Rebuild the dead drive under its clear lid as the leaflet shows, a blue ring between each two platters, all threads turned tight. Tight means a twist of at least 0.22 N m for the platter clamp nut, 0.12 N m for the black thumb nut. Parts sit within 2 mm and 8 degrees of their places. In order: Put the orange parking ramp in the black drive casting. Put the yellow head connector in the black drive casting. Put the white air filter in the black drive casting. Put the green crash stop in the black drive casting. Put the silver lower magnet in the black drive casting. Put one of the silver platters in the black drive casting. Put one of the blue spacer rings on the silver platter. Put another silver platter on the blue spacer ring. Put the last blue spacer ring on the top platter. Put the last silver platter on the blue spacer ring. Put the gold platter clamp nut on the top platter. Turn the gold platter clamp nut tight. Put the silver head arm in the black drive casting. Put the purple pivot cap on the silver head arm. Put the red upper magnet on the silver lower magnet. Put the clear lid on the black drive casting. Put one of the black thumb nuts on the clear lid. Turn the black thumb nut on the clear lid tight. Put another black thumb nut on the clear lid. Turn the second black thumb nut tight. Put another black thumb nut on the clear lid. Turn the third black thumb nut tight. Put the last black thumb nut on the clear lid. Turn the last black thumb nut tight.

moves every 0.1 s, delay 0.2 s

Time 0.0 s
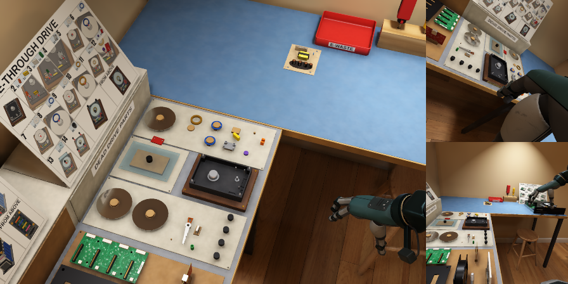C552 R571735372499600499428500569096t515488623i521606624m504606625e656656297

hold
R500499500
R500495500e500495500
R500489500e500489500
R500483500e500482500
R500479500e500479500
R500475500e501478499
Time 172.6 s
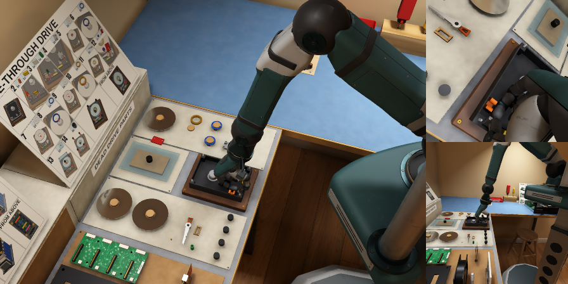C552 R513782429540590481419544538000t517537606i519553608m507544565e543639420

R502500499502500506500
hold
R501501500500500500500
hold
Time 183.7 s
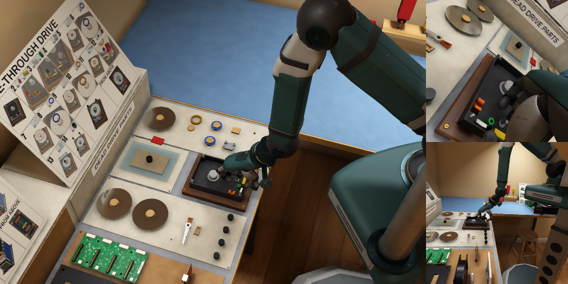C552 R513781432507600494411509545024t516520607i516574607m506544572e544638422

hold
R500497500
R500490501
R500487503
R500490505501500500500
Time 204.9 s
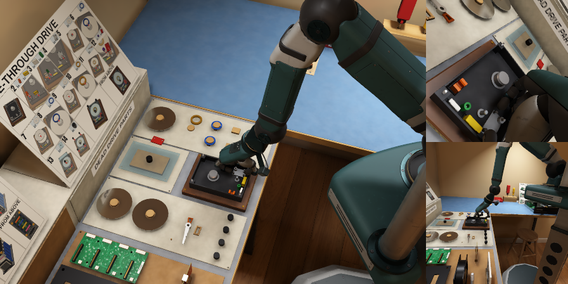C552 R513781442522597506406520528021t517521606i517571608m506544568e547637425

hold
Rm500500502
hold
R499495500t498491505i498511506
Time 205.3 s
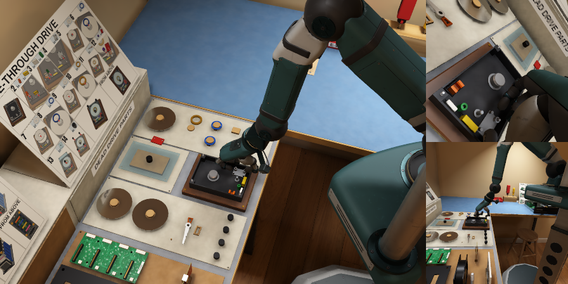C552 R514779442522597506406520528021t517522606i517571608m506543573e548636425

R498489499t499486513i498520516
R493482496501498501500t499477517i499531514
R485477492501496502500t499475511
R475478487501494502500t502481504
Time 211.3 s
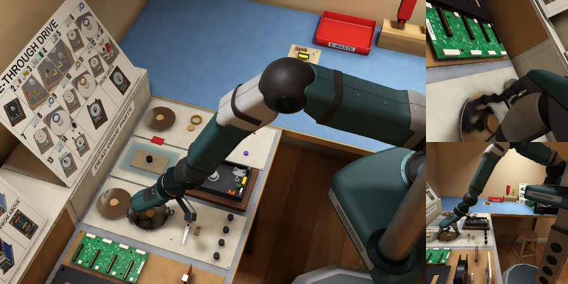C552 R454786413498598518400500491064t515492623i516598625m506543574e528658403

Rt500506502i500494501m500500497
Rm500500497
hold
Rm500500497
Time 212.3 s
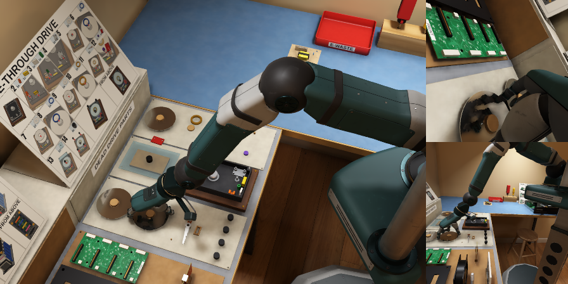C552 R454785413498598518400500491062t515493625i515598625m506544567e529657403

R504490502
R508488504500501501500
R512485508500502502500t500501500
R521482514500504503500t500498498i500499499m500499508
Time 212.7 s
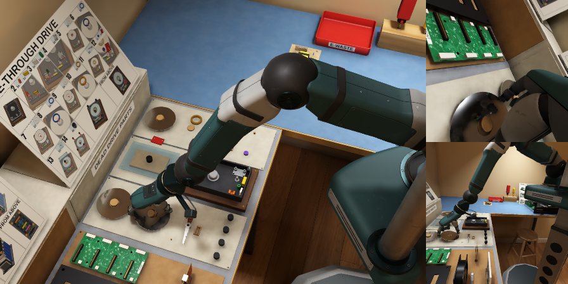C552 R455782414498598519400500491056t515498626i515592626m506544566e530653403

R533480522500506504500t500499498
R544483529500508504500t500500499i500498499
R550489533500510505500t500504500i500496494
R545496530500509505500t500505500i500495492
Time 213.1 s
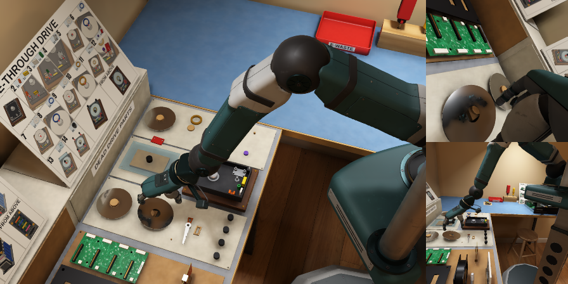C552 R465774420495598519400495498054t515498624i515591625m506543573e536643408

R525499518t500505500i500496492
R508500507500502500500t500504498i500496492
Rt500505495i500496493
Rt500505492i501496492
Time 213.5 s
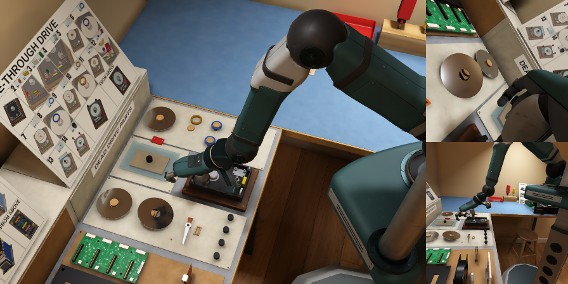C552 R479772429491598520401489508046t515503624i515584617m506543574e539640412

R500500500t500504493i501496495
Rt500504492i501496497
Rt500504492i500495499
Rt500504493i500495500
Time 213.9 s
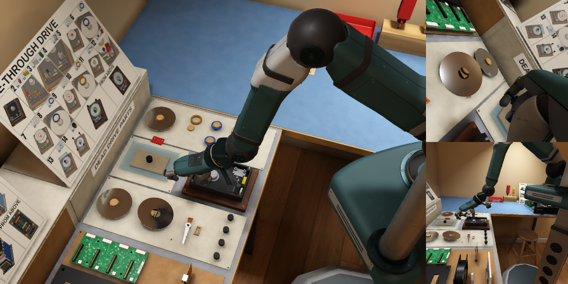C552 R479772429492598519401490508037t516509616i516578608m506543574e539640412

Rt500505494i500495500
Rt501504496i501495500
Rt501505498i501495500
Rt501505499i501495500
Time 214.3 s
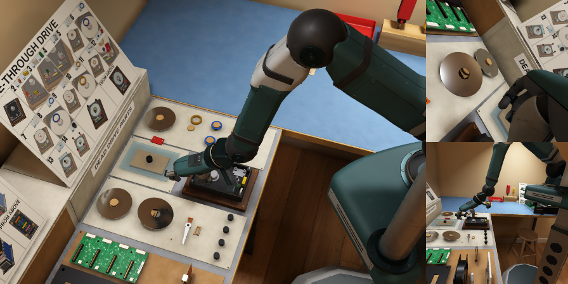C552 R479773429492598519401490508027t515515608i517572608m506543574e539640412

Rt500505500i500495500
Rt500504500i500495500
Rt500503500i500495500
Rt501504500i501495500
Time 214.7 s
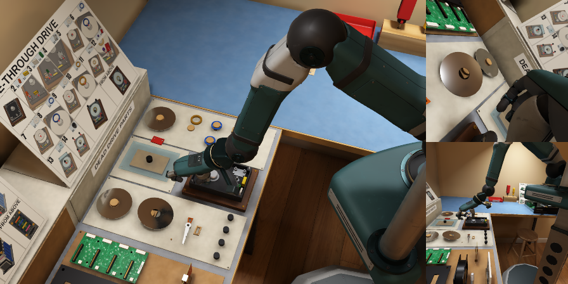C552 R479773429492598519401490508019t516521606i517566608m506543574e539640412

Rt501504500i501495500
Rt501505500i501495500
Rt500505500i500495500
Rt500505500i500495500
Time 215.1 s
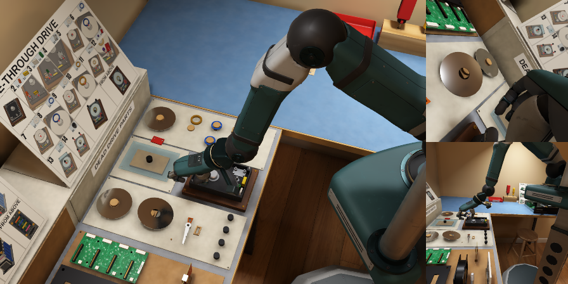C552 R479773429492598519401490508011t517526606i518560608m506543574e539640412

Rt500505500i500495500
Rt501504500i501495500
Rt501504500
Rt500504500
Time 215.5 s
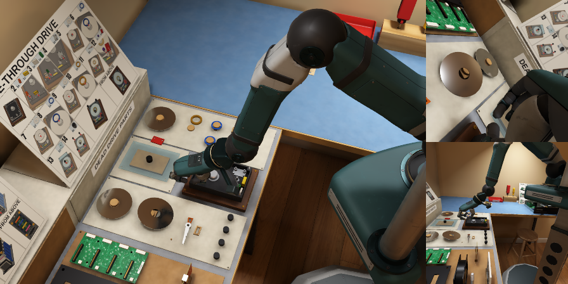C552 R479773429492598519401490508002t517532607i519554608m506543574e539640412

R501498500t500494500i498514500
R501495500t498483500i497523499
R500493500t498480509i496531513
R500495500t498479516i497527517
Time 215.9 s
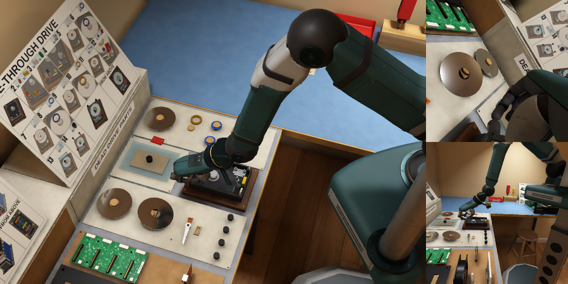C552 R480772429492598519401490508005t518532607i519559608m506544574e540639412

Rt500482515
Rt501488508i500507504
Rt500495502
Rt500498501
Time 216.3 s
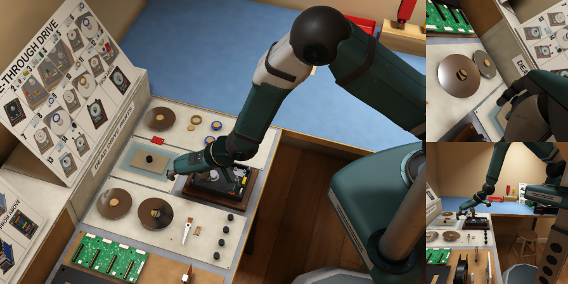C552 R480771429492598519401490508047t516506623i515591625m506544574e540638412

R499499498t499498500
R495498494498499497500
R491498489497499494500
R486500483495498490500
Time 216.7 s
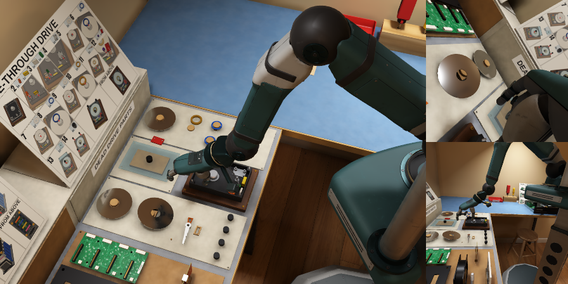C552 R479770429492598519401491508050t516502624i515591625m506544574e540638411

R485503481495498490500
R489503485496499492500
R492504488497499494500
R489505485496499492500
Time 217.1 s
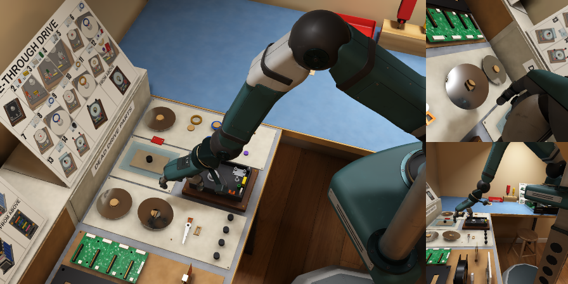C552 R474771422504599513400504506051t516501624i515591625m506544574e539638408

R486508482496499490500
R486509482496499490500
R490508486497499493500
R495504492
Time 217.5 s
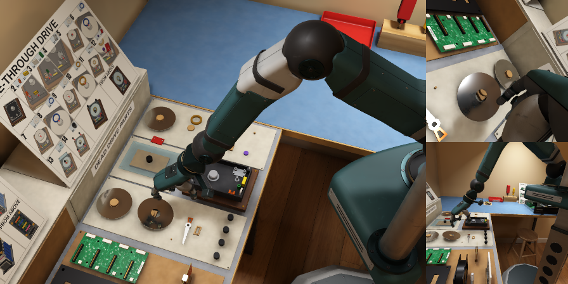C552 R470774416516598508401516504051t516501624i515591625m506544574e536643405

R499501497500500499500
R499499499500500500500
hold
R500500500
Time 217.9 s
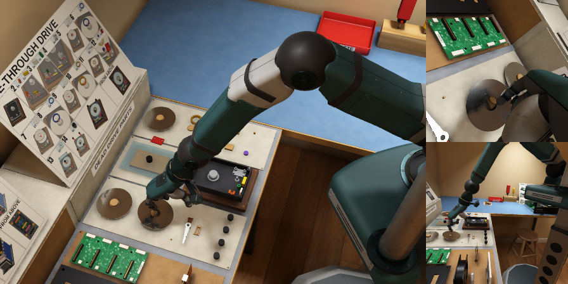C552 R468775413521598507402521503051t516501624i515591625m506544574e534645404

R501502500
R501507500
R500511500
R499512500
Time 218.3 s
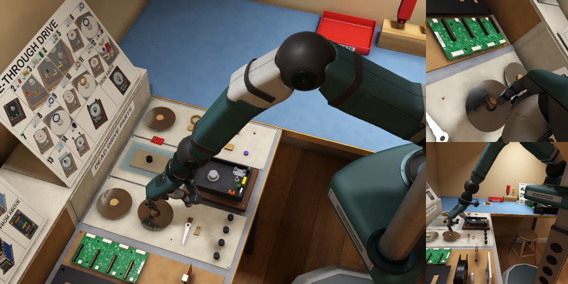C552 R468776413521598507402521503051t516501624i515591625m506544574e534645404

R499510500
R497505500
R495502500
R494500500
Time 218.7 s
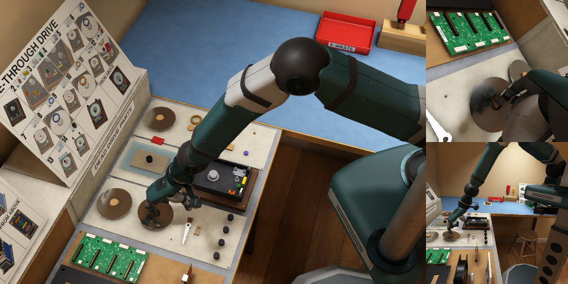C552 R468780413521598507402521503051t516501624i515591625m506544574e532649404

R494500500i500504500
R493500500i500507500
R492500499i500509500
R492500499i500512500
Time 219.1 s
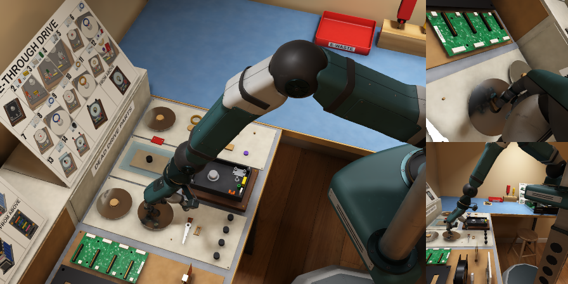C552 R466780413521598507402521503048t516501624i515585625m506544574e532650404

R492501499500499500500i500513499
R494502500
R495500500
R497493500i500498500
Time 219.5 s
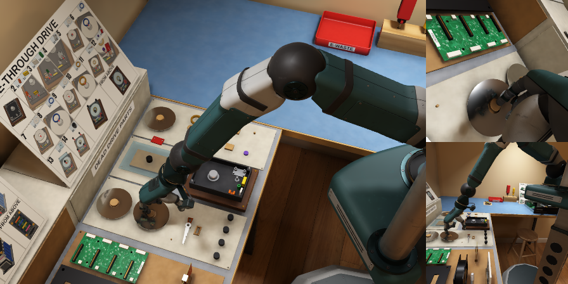C552 R463780413521598507402520503053t516501624i515595625m506544574e531651404

R499486500i500495500
R501485500
R501487500
hold
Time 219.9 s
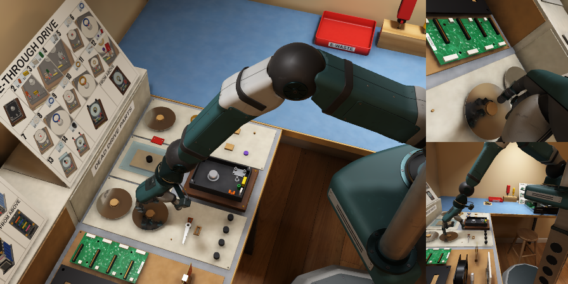C552 R462777413521598507402521502052t515501624i515593625m506544574e532649404

hold
hold
R496500500501499503500t500498500i500502500
R493502500502497506500t500487499i500511499
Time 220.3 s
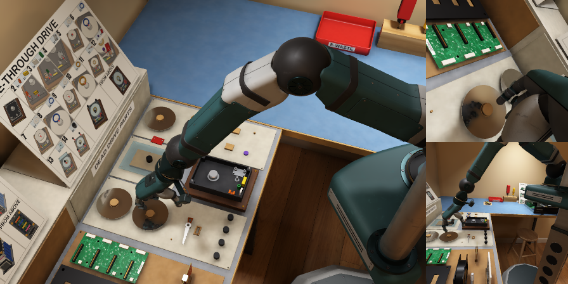C552 R462774413521598507402521502052t516501624i515592625m506544574e533647404

R492505500503496507500
R492507500503497507500i500509499
R493508500503497507500
R494508499503497507500
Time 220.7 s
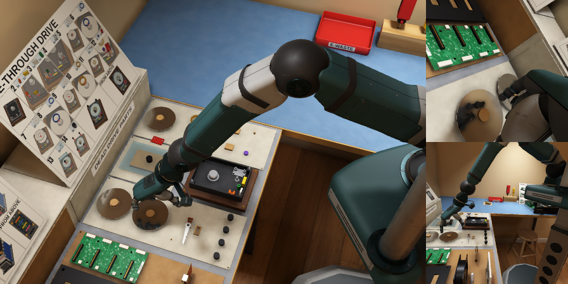C552 R459776413512599511401512499070t515489623i515604624m506544574e532649403

R493508499503497508500
R492509499503497508500
R495507500
hold
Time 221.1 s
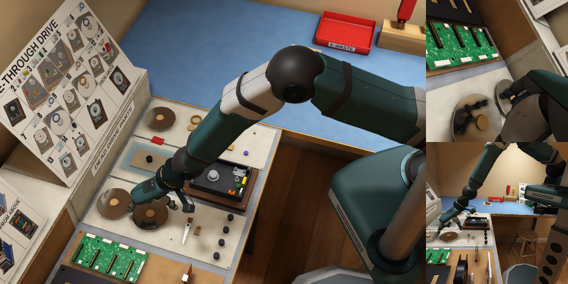C552 R455780413501599515400502495071t515488623i515605624m506544574e531652403

R500500500500500501500
hold
hold
R500505500501499500500
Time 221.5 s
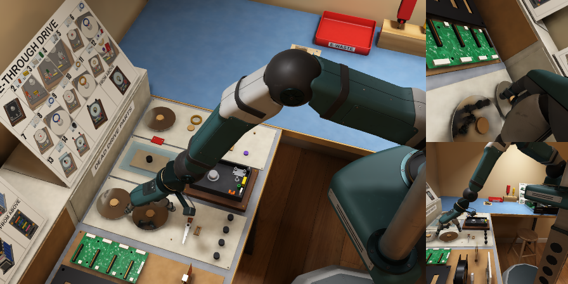C552 R454780413499599516400500494071t515489623i515605624m506544574e530653403

R500511500501498500500
R500514500502498500500
R500513500502498500500
R501508500501498500500
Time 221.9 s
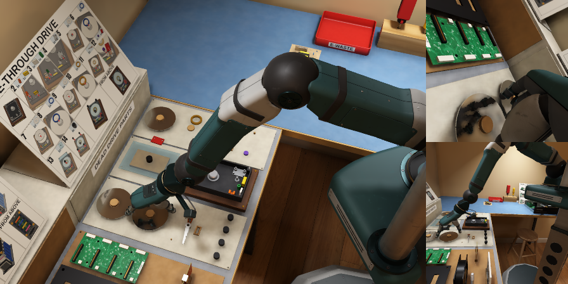C552 R454784413499598518400500492071t515489623i515605624m506544574e529656403

R500503500
hold
hold
Rt500510501i500495501
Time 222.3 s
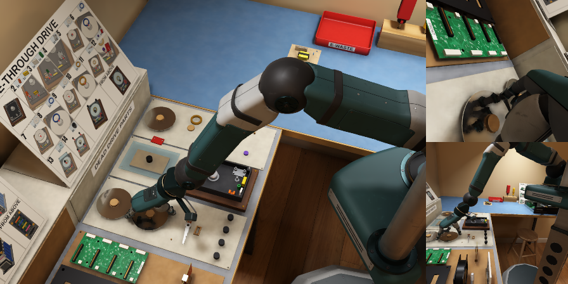C552 R454786413498598519400500491071t515489623i515605624m506544574e528658403

hold
Ri500493501
R500500500500500500500t499503501i500496501
Rt500506501i500492502m500500498
Rm500500497
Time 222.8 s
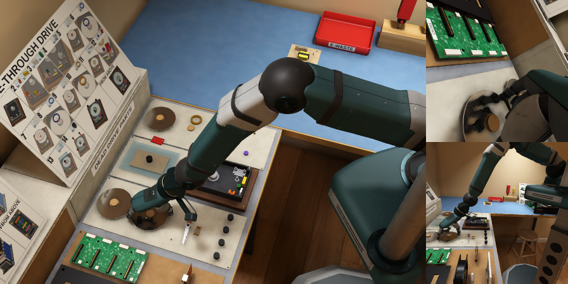C552 R454786413498598519400500491061t515496624i515601625m506544574e528658403

Rt500508501m500500497
Rm500500497
hold
Rm500500497
hold
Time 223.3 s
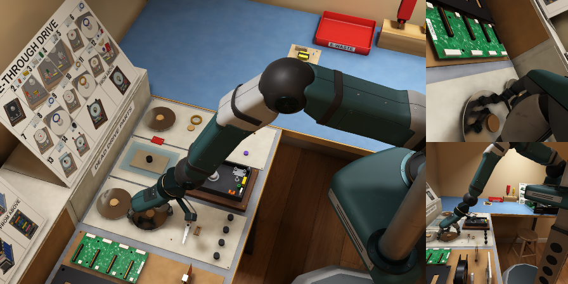C552 R454786413498598519400500491061t515496624i515600625m506544569e528658403

Rm500500497
R500498500
R500495500
R500493500
R501493501
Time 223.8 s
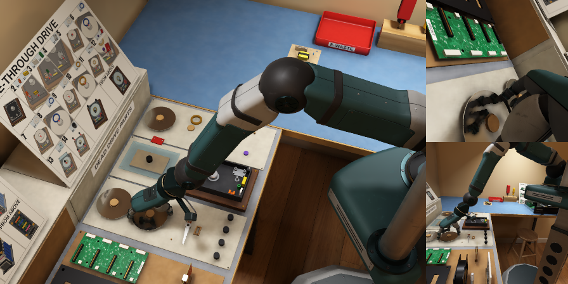C552 R454785413498598519400500491061t515496624i515600625m506544567e529657403

R502491502
R505489503500501501500
R510486506500502501500
R516484510500503502500
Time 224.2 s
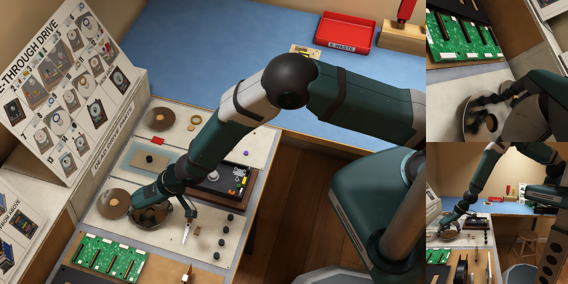C552 R455782414498598519400500491061t515496624i515600625m506544566e530654403

R527481518500505503500
R539480525500507504500
R548485532500509505500
R552493534500511505500t501507501
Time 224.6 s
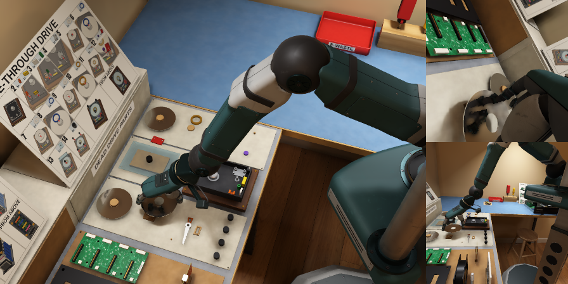C552 R465774420495598519400495498061t515496624i515600625m506544566e535644407

R552499535500512505500
R551503535501512505500
R544506530501510505500
R535509524501508503500
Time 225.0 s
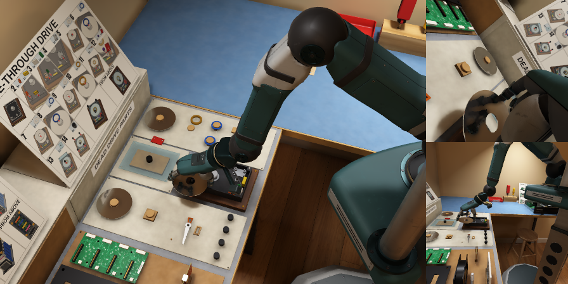C552 R486773434490597520402487513061t516496624i515600625m506544566e541639415

R521509516501505502500
R510507509500503501500
R504505504500501500500
R502502501
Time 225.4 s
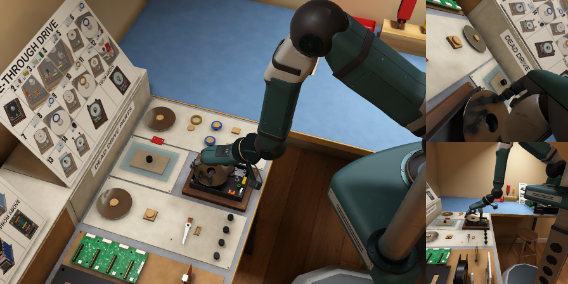C552 R496776440488597522404483522061t516496624i515600625m506544566e541642421

hold
hold
R501501500501499500500
R501503500502499501500
R501505499502499501500
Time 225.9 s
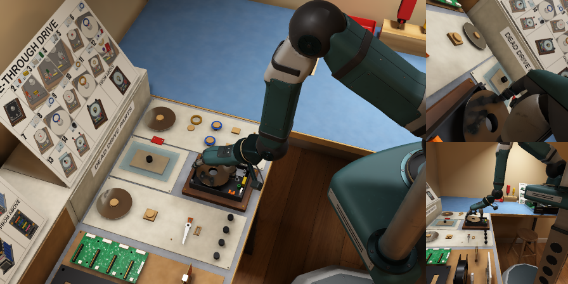C552 R496776440488597522404483521061t516496624i515600625m506544566e541642422

R500506499
R500504500
hold
hold
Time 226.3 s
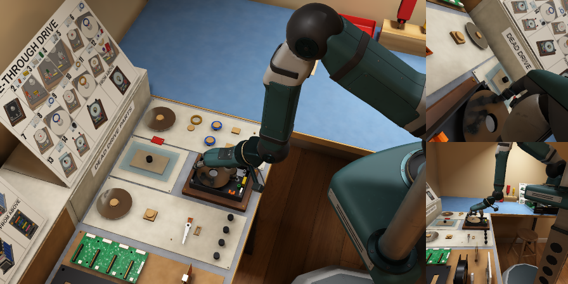C552 R496778440487596524404482520061t516496624i515600625m506544566e540644422

hold
Rt500504501i500497501
Rt499500500i500499500
Rt500498500i500502500
Rt500496500i500504499
hold
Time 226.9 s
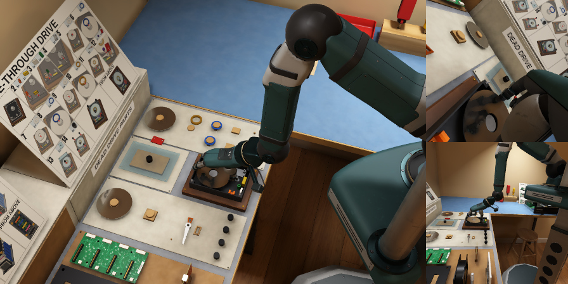C552 R496778440487596524404482520062t515495624i515601625m506544566e540644422

Ri501500500
Rt500497499i500499500
Rt501497499
R500497500t501496499
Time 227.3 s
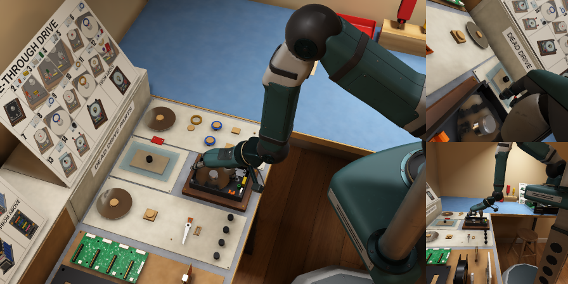C552 R496778440487596524404482520065t515493624i515603624m506544566e540644422

R500493500
R501489500t500496499
R501488499t500497499m500500501
R501490500
R500495500m500500502
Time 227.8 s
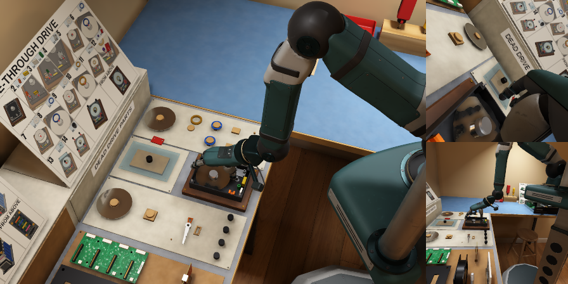C552 R496775440487596524404482520067t516491624i515603624m506544566e542641421

Rt499501501i500499501m500500504
Rt499503501m500500505
Rm500500505
R500496500t499512501i500486499
